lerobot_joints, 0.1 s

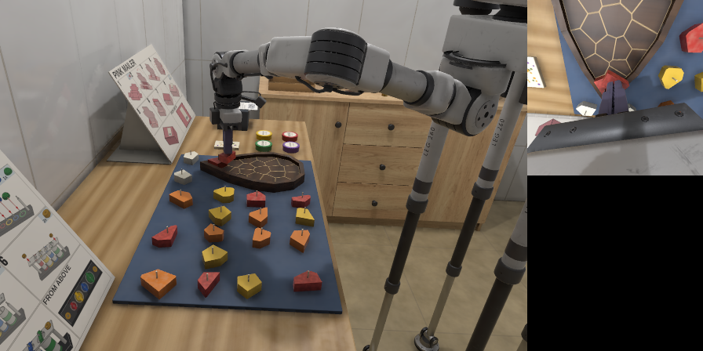R joints -6 110 105 94 70 75 -77, 660 -344 89, -1 0 -100, 9 100 0, 1. Torso joints 643. Base. Camera 967 584 531, -36 -80 -47, -92 39 5
{"j1.pos": -5.8, "j2.pos": 109.6, "j3.pos": 104.9, "j4.pos": 93.6, "j5.pos": 70.3, "j6.pos": 74.6, "j7.pos": -77.3, "grip.pos": 1, "t1.pos": 643.5, "forward.pos": 0.0, "left.pos": 0.0, "turn_left.pos": 0.0}

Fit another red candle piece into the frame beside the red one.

{"j1.pos": -5.7, "j2.pos": 109.4, "j3.pos": 105.0, "j4.pos": 93.6, "j5.pos": 70.4, "j6.pos": 74.5, "j7.pos": -77.4, "grip.pos": 0, "t1.pos": 643.5, "forward.pos": 0.0, "left.pos": 0.0, "turn_left.pos": 0.0}
